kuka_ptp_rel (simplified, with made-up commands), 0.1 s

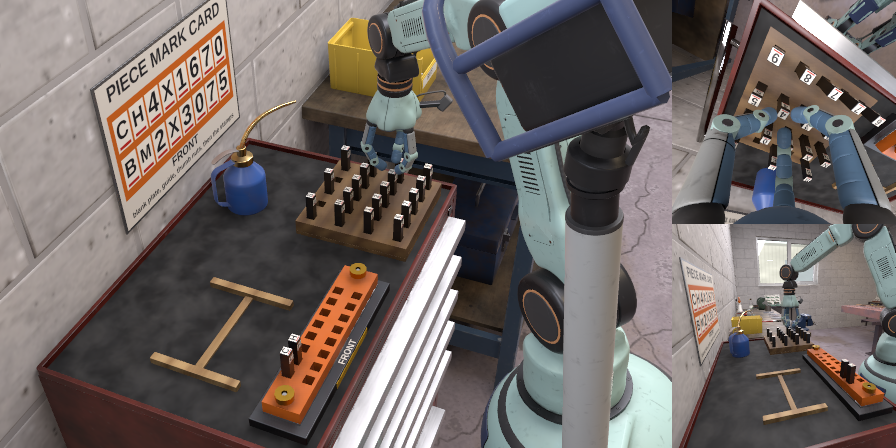R joints 40 11 103 6 60 -133, 344 -281 100, 0 0 -100, -1 100 0, 20, tips 0 -18 147, 16 9 147, -16 9 146. Torso joints 266. Base. Camera -55 838 933, 32 -70 -64, -92 -40 -2

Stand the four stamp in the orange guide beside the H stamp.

PTP_REL {A1 -0.05, A2 0.12, A3 -0.21, A4 -0.02, A5 0.09, A6 0.07}
GRIP(19.8)
